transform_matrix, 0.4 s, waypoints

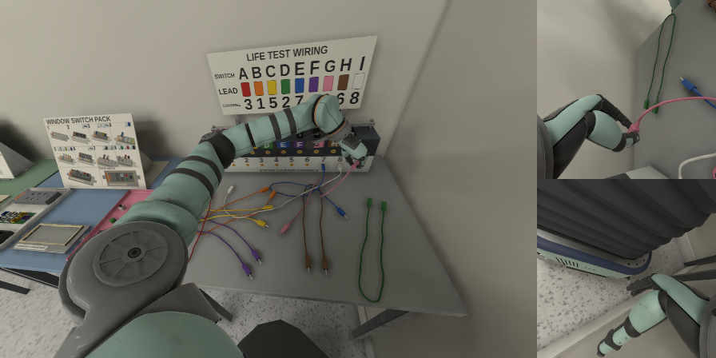R 57 -299 383, -21 -43 -88, 50 72 -47, 81, tips 13 -10 103, 18 89 104, 3 90 105. L 612 160 977, 41 -5 -91, 11 99 0, 2, tips 13 -29 104, 13 -49 105, 6 -38 53. Base. Head 41 37. Camera 139 57 1347, 51 52 -68, 65 -76 -10
right matrix: -0.839 0.502 -0.211 0.057 0.541 0.725 -0.426 -0.299 -0.061 -0.472 -0.880 0.383; gripper: 0.081; thumb: 0.013 -0.010 0.103; index: 0.018 0.089 0.104; middle: 0.003 0.090 0.105
left matrix: -0.906 0.113 0.408 0.612 0.101 0.994 -0.050 0.160 -0.411 -0.004 -0.912 0.977; gripper: 0.002; thumb: 0.013 -0.029 0.104; index: 0.013 -0.049 0.105; middle: 0.006 -0.038 0.053
base: 0.000 0.000 0.000
head: 0.712 0.640

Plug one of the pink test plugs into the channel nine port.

right matrix: -0.839 0.502 -0.211 0.057 0.541 0.726 -0.425 -0.300 -0.060 -0.471 -0.880 0.383
left matrix: -0.895 -0.181 0.408 0.638 -0.167 0.983 0.071 0.155 -0.414 -0.005 -0.910 0.969; gripper: 0.000; thumb: 0.014 -0.043 0.099; index: 0.015 -0.034 0.099
